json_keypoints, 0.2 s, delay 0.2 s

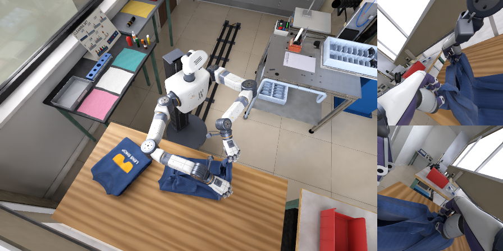R 725 -298 209, 35 14 -92, 85 36 38, 2, tips 16 42 122, 21 59 125, 4 59 125, -13 55 122, -27 57 110. L 611 -162 229, 27 -9 -96, -91 30 -29, 0, tips 16 -44 121, 22 -59 125, 4 -58 124, -13 -55 122, -28 -57 109. Base. Camera 743 -579 1333, -37 30 -88, 64 77 -1
{"right": {"points": [682.3, -315.2, 320.3, 715.6, -301.8, 205.3, 734.1, -294.0, 213.6], "thumb": [16.3, 42.2, 121.8], "index": [20.9, 58.6, 124.6], "middle": [3.7, 59.3, 124.9], "ring": [-12.6, 54.7, 122.0], "little": [-27.4, 56.6, 109.6]}, "left": {"points": [578.6, -151.5, 344.3, 602.3, -159.0, 226.5, 620.5, -164.9, 232.2], "thumb": [16.2, -43.7, 121.3], "index": [21.6, -59.0, 125.0], "middle": [3.6, -58.2, 123.9], "ring": [-12.7, -55.2, 121.7], "little": [-27.6, -56.7, 109.4]}, "base": [0.0, 0.0, 0.000]}

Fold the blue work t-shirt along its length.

{"right": {"points": [647.9, -346.0, 358.4, 679.6, -333.5, 242.9, 696.9, -326.7, 250.1], "thumb": [17.0, 51.4, 118.1], "index": [20.5, 51.4, 122.1], "middle": [4.0, 55.5, 123.1], "ring": [-12.6, 54.6, 122.0]}, "left": {"points": [536.5, -183.1, 384.6, 563.3, -192.6, 267.6, 581.1, -199.2, 273.9], "thumb": [17.1, -51.0, 118.3], "index": [20.8, -52.4, 122.7], "middle": [3.9, -56.7, 123.1], "ring": [-12.7, -55.1, 121.7]}}
